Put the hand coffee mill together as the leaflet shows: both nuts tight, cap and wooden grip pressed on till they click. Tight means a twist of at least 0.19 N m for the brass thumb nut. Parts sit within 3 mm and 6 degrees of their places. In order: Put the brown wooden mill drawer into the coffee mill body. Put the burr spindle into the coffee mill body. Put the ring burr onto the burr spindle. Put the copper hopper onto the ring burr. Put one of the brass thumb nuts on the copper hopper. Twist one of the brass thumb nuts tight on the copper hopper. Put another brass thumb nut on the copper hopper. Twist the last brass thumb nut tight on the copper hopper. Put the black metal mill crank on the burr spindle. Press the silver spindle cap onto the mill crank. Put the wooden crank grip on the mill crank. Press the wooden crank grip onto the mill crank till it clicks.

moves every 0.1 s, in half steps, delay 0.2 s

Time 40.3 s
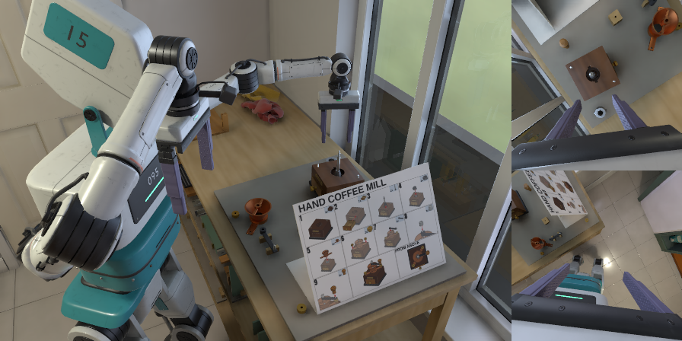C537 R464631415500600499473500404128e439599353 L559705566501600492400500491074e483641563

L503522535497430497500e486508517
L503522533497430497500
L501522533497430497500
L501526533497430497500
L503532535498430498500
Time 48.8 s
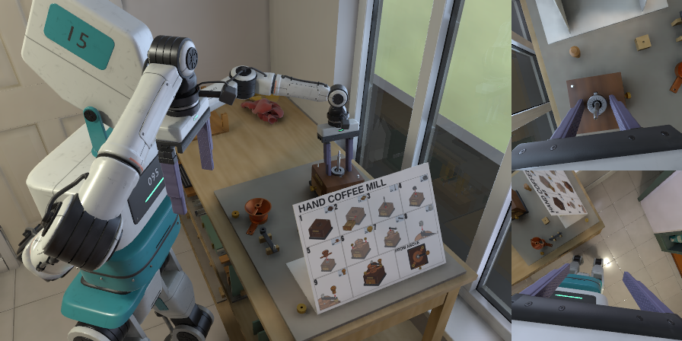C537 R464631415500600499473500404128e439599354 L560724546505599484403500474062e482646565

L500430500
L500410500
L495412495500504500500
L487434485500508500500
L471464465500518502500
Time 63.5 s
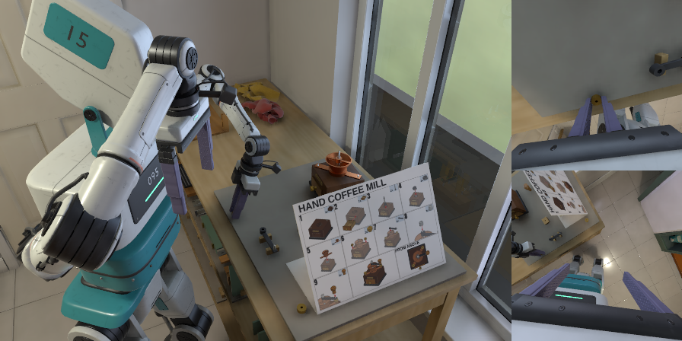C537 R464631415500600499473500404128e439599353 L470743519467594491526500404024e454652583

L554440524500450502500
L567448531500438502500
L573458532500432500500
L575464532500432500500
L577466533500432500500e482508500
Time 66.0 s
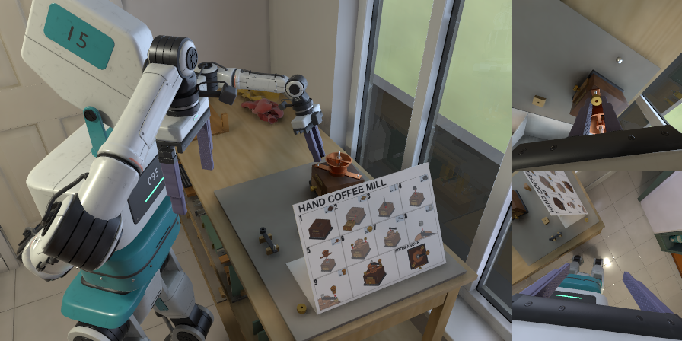C537 R464631415500600499473500404128e439599353 L545716556530594482550501586024e451650584

hold
L498504500
L498508500
L498510500
L498510500
L500510500
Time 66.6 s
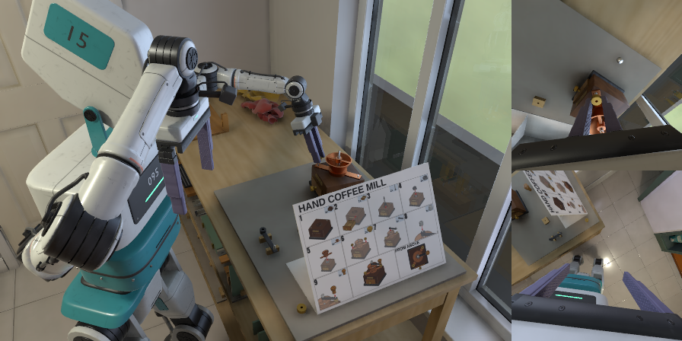C537 R464631415500600499473500404128e439599353 L544717556530594482550501586024e451650584

L500510500
hold
hold
hold
hold
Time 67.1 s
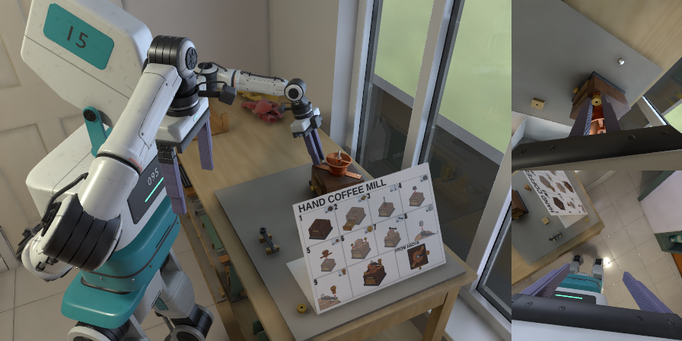C537 R464631415500600499473500404128e439599353 L544719556530594482550500586023e451650584

L498504502502498500514
L498504502502498500507
hold
hold
hold
L500500500503500507500
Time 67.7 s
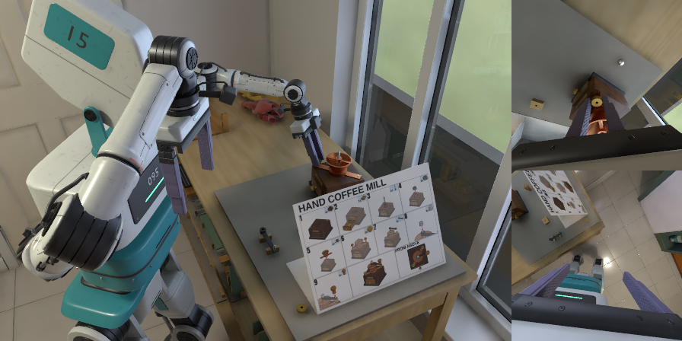C537 R464631415500600499473500404128e439599353 L544720556530594483550500587030e450650584

L500502500508500512500
L500502500509500516500
L498502502511500517500
L498502500511502517500
Re502500500 L498502500510500519500e541492480
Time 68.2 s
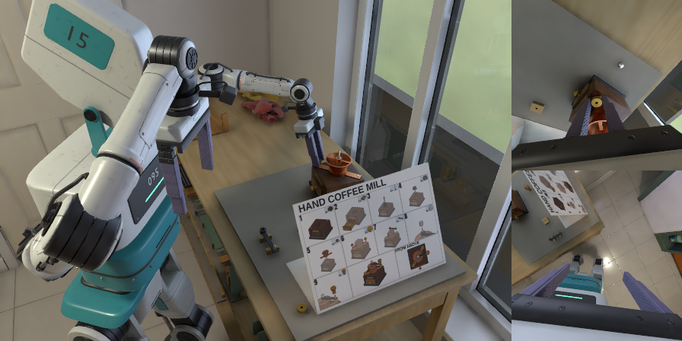C537 R465631415500600499473500404128e439599353 L544720556519597489550500587030e457650581

L500502500510500519500
L500500502511500517500
L496502501511500515500
L498502502508500512500
L500500500505500507500
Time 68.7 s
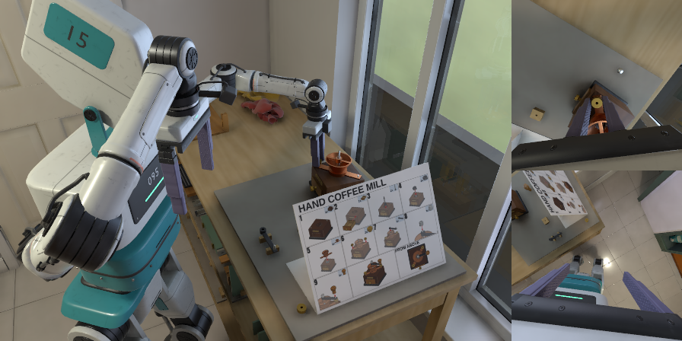C537 R465631415500600499473499404128e439599353 L543721556504600498550500587030e466648577

hold
L500500500
L500500500500500500486
hold
hold
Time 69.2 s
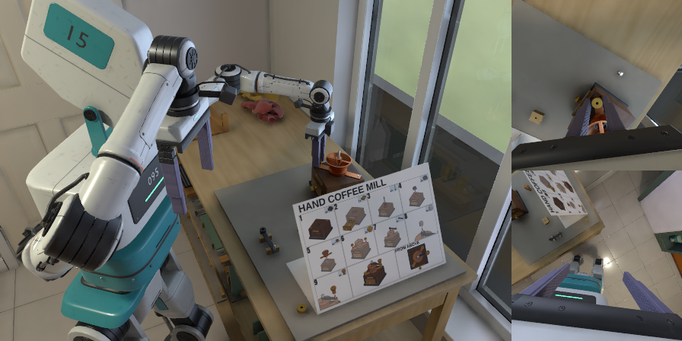C537 R464631415500600499473500404128e439599353 L543721556500600501550499587030e470648575

hold
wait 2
L498502500500546500500
L498502500500594500500
L500502500500608500500
L498502498500610500500
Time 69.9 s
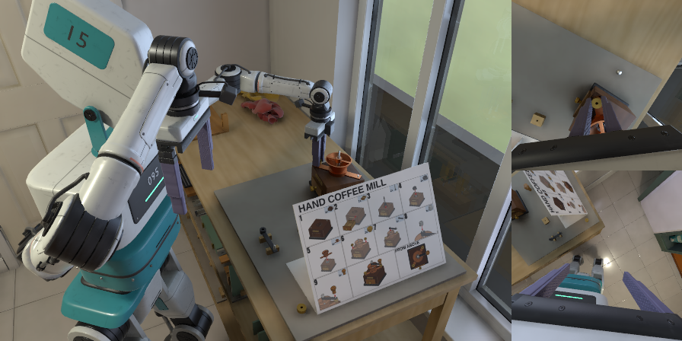C537 R465631415500600499473500404128e439599353 L543721557500600501569499572023e470648575

L498502498500610500500e498498500
L498502498500610500500
L498500498500610500500
L498500498500610500500
L498500498500610500500
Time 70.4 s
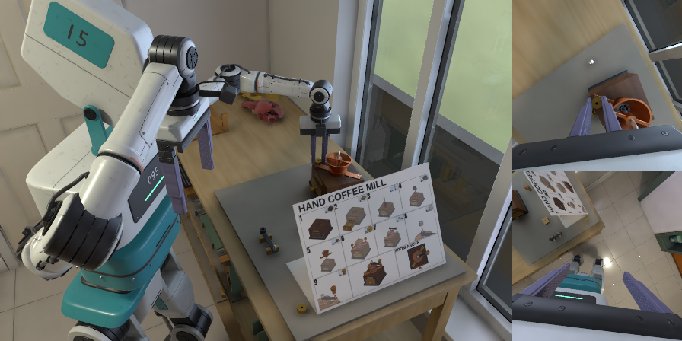C537 R465631415500600499473500404128e439599353 L543721557500600500597500477023e470649575

Re500500502 L498500498500610500500e500494500
L498500498500610498500
L498500498500608500500
L498500500500608500500
L498500500500610500500
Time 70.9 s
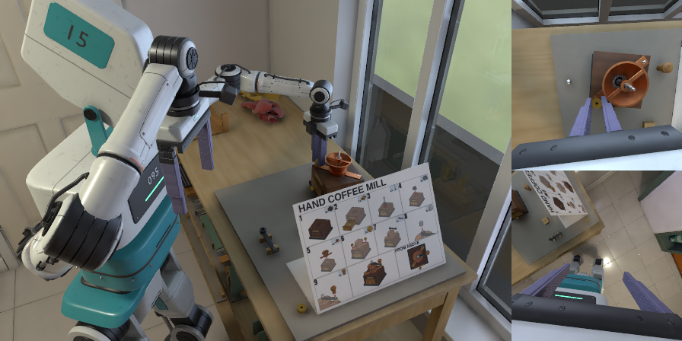C537 R465631415500600499473499404128e439599353 L543721557501600500529500404023e470648575

L498500500500610500500
L498500500500610500500
Re500500502 L498500500500610500500e500494498
L498500500500610500500
L498500500500608500500
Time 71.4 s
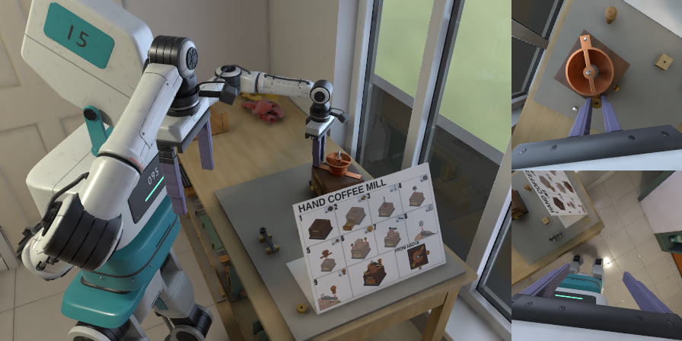C537 R465631415500600499473500404128e439599353 L543721556500600499440499420023e470649575

L498500500500608500500
L498500500500610500500
L498500500500610498500
L498500500500608498500e498498502
L498500500500608500500
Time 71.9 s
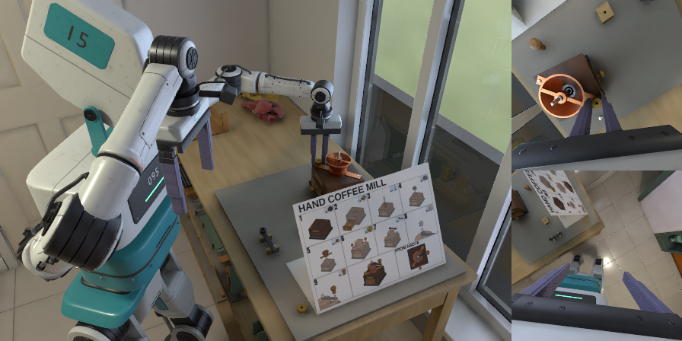C537 R465631415500600499473499404128e439599353 L543721556499600500402499522023e471649574

L498500500500610500500
L498500500500610500500
L498500500500610500500
Re500500502 L498500500500602498515e498494502
L500500500500562500508
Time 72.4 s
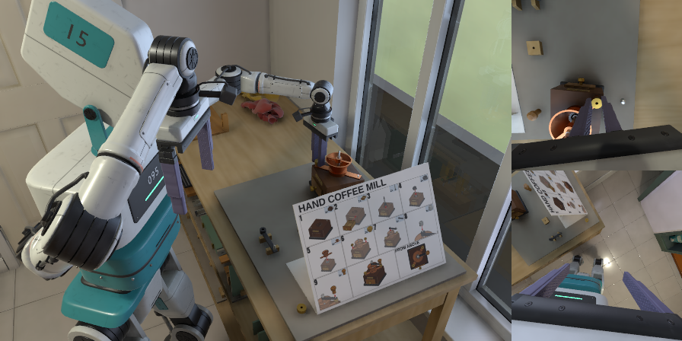C537 R465631415500600499473499404128e439598353 L543721556499600500460499591023e471649574

L498500500500522500500
hold
hold
hold
L502500500500490500500
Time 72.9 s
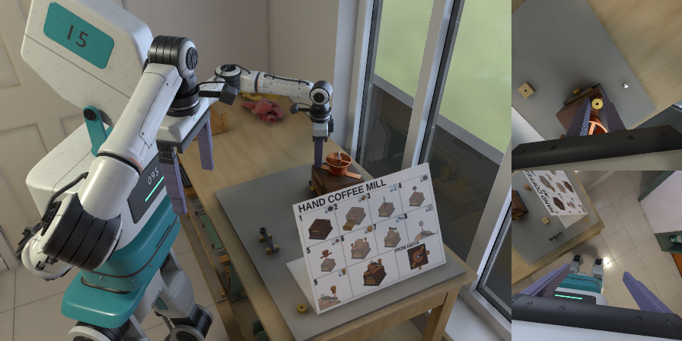C537 R464631415500600499473500404128e439599353 L543721556500600501508499600031e470648575

L502500500500452500500
L500500500500412500500
L500500500500394500500
L500500500500392500500
L500500500500392500500
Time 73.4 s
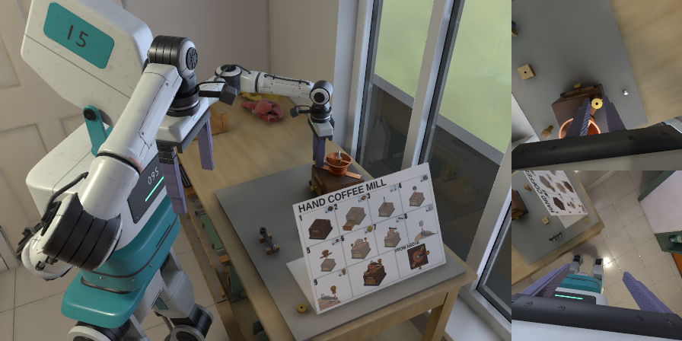C537 R464631415500600499473500404128e439599353 L543721556500600501473499596031e470648575

Re500500502 L500500500500390500500e500494500
L500500500498390500500
L500498500498390500500
L498500500500390502500
L500500500500392502500
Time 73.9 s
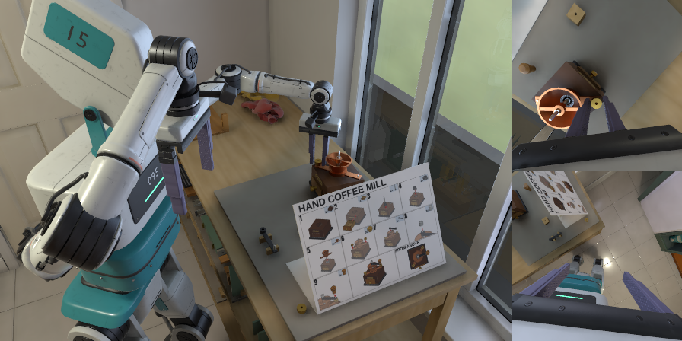C537 R465631415500600499473499404128e438599353 L543721556500600500403500525031e470648575

L502500498500392500500
L500500500500390500500
Re500500500 L500500500500390500500e500494500
L500500500500390500500
L500500500498392500500
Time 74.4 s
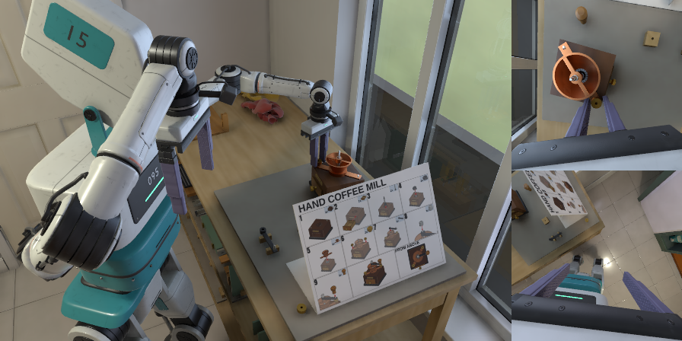C537 R464631415500600499473500404128e438599353 L543721556500600500438500422031e470648575

L498502502498392502500
L500500500500390502500
L500500498500390500500
L500500500500392500500
Re500500500 L500500502498392500500e500494500
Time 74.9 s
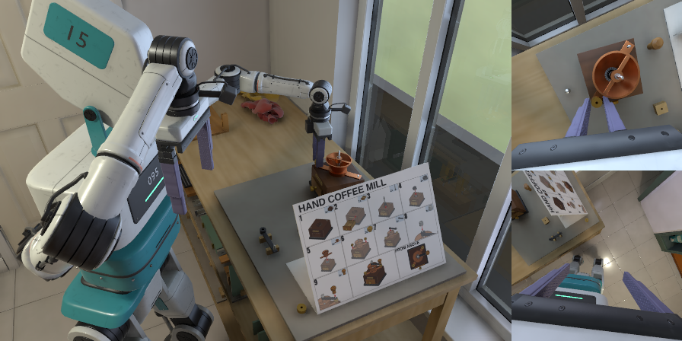C537 R464631415500600499473499404128e438599353 L543721556500600500526500404031e470649575

L502500500498390500500
L500498500500390500500
L500500500500390502500
L500500500500392500500
L500500500500392500500
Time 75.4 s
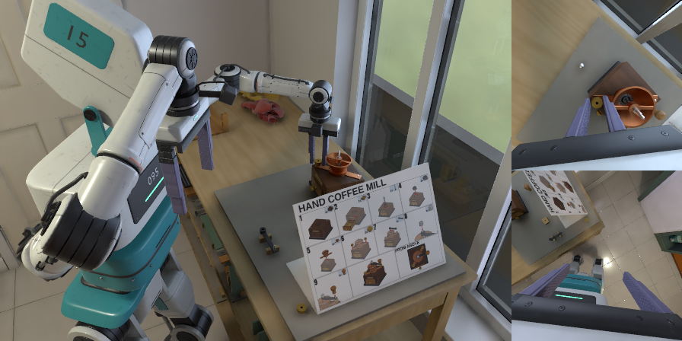C537 R464631415500600499473500404128e438599353 L543721557501600500597499474031e470648575

L500500500498398500500
Re500500500 L500500500500436500500e500494500
L500500500500478500500
hold
L500502502500500500485
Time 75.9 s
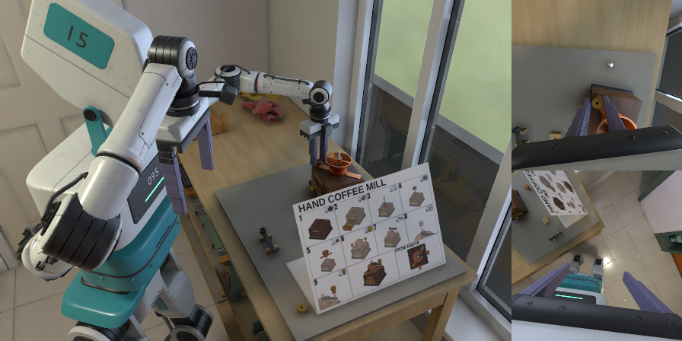C537 R464631415500600499473500404128e438599353 L543721557500600501581499559031e470648575

hold
L500500500
hold
hold
hold
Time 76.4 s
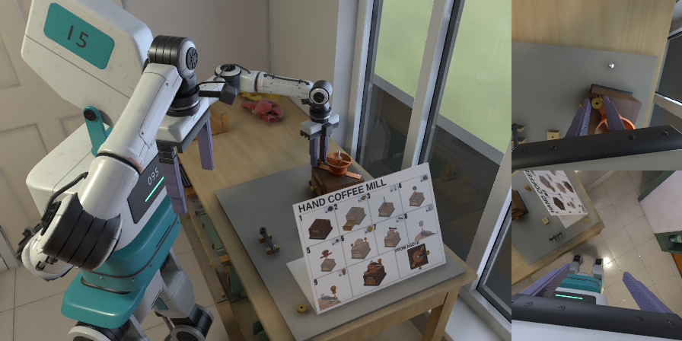C537 R464631415500600499473500404128e438599353 L543721557500600501580499561027e470648575

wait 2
L498500500500546500500
L498500500500594500500
L498500498500610500500
L498500498500610500500
L498500498500610500500
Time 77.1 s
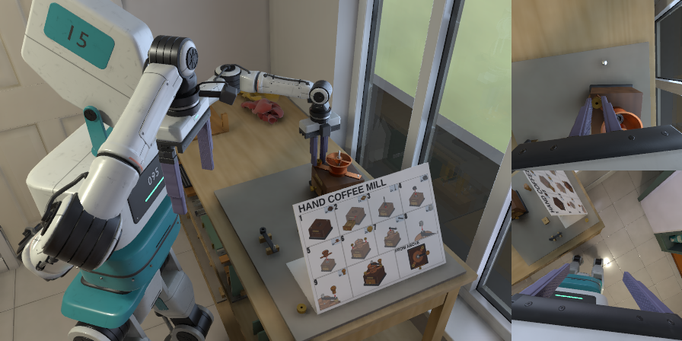C537 R465631415500600499473499404128e438599353 L543721557501600500595499530023e470648575

Re500500500 L498500498500610500500e500494500
L498500498500610500500
L498498498500610500500
L498498498500610500500
L498498498500610500500
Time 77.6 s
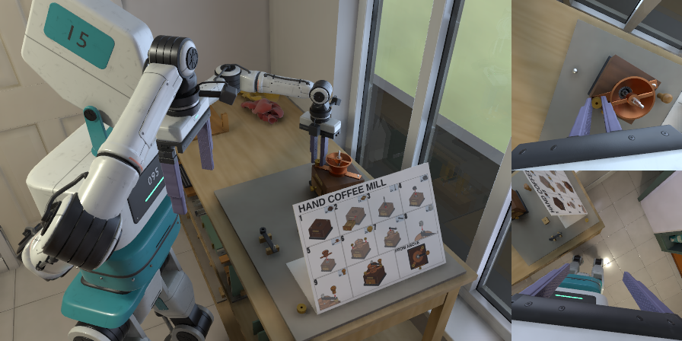C537 R465631415500600499473500404128e438599353 L543721557500600500574500433023e470648575

L498498500500610500500
L498498500500610500500
Re500500500 L498498500500610498500e500494500
L498498500500610498500
L498498500500610500500
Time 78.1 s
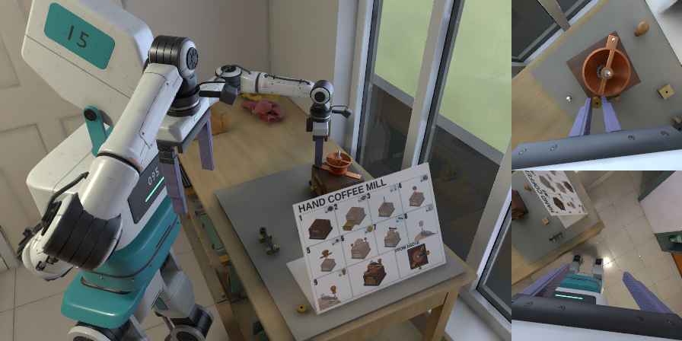C537 R465631415500600499473499404128e438599353 L543721556500600499479499402023e470649574

L498498500500610500500
L498498500500610500500
L498498500500610500500
L498498500500610498500
Re500500500 L498498500500610498500e498494502
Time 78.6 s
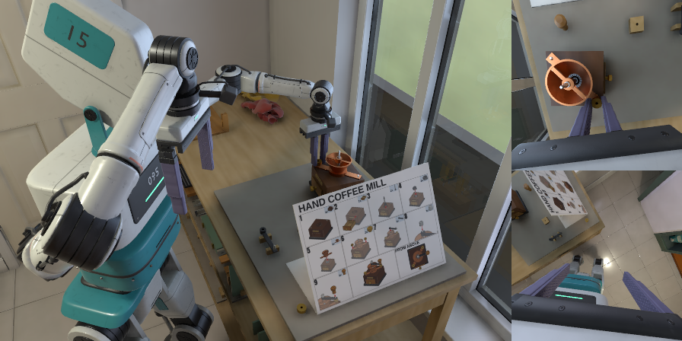C537 R465631415500600499473499404128e438599353 L543721556499600499405499469023e471649574

L498498500500610500500
L498498500500608500500
L498498500500608498500
L498498500500610498500
L498498500500610500500
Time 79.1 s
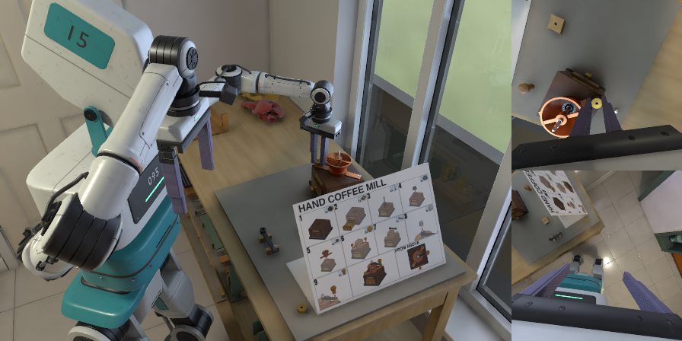C537 R465631415500600499473499404128e438599353 L543721556499600500433499574023e470649574

L500498500500602500515
L500498500500564500508
hold
hold
hold
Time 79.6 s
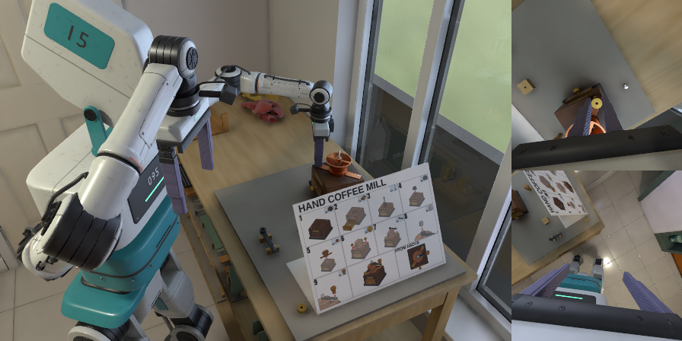C537 R464631415500600499473500404128e438599353 L543721556500600500508500600038e470649575

hold
L500500500500492500500
Re500500500 L500500500500454500500e500492500
L498500500500412500500
L500498500500394500500
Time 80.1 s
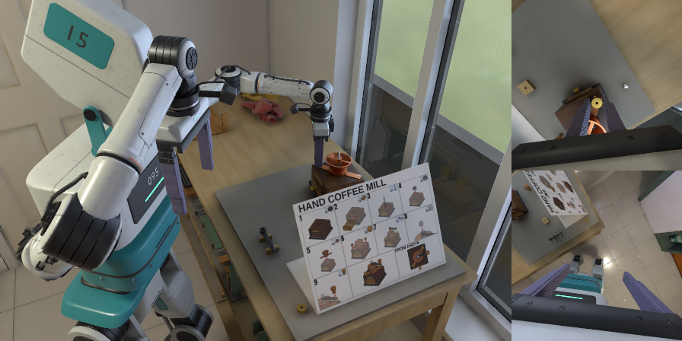C537 R464631415500600499473500404128e438599353 L543721556500600500500500600031e470649575

L500500500500392502500
L500500500500390500500
L500500500500390500500
L500500500500392500500e500498500
L500500500500392500500
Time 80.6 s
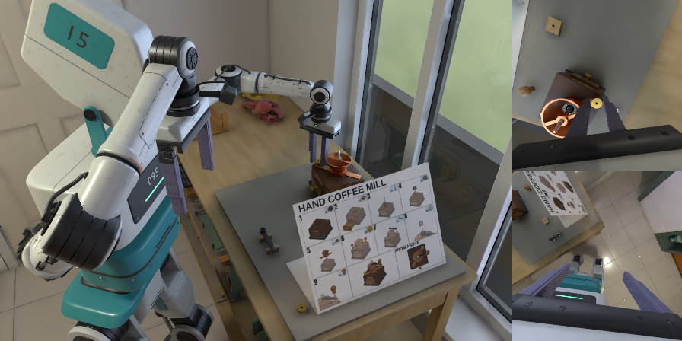C537 R465631415500600499473500404128e438599353 L543721556500600500416500554031e470649574

L500500500500390500500
L500500500500390502500
Re500500502 L500500500500390502500e500494500
L500500500500390500500
L500500500500392500500
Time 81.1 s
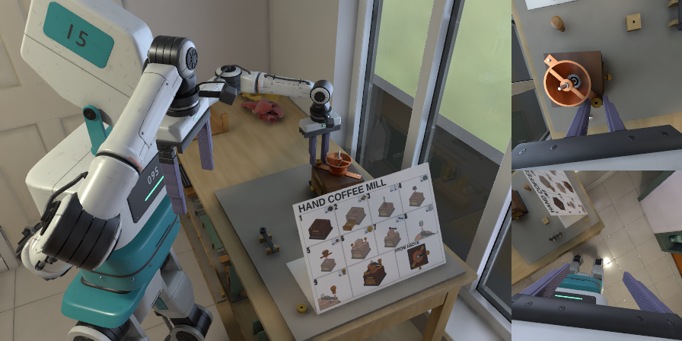C537 R464631415500600499473500404128e439598353 L543721556499600500411499454031e470649574

L498502500498392500500
L500500500498390500500
L500500500500390502500
L500500500500390502500
Re500500502 L502500498500392500500e500494500
